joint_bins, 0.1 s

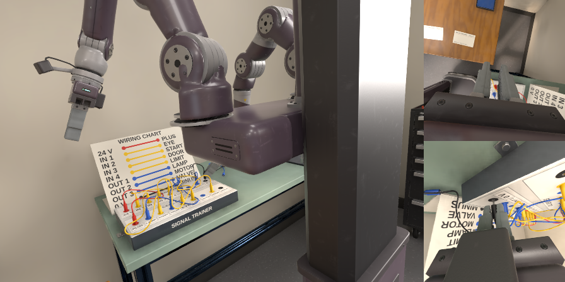R joints -1 41 76 53 111 41 13, 457 -46 896, 36 61 -70, -87 50 -2, 11. L joints 27 19 -12 143 -53 28 -69, 303 407 1178, 0 43 -90, 100 1 0, 18. Torso joints 871. Base. Camera -329 429 1240, 81 -54 -22, -57 -81 -12

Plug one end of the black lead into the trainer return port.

128 131 127 126 128 128 128 0 128 128 128 128 128 128 128 48 128 128 128 128
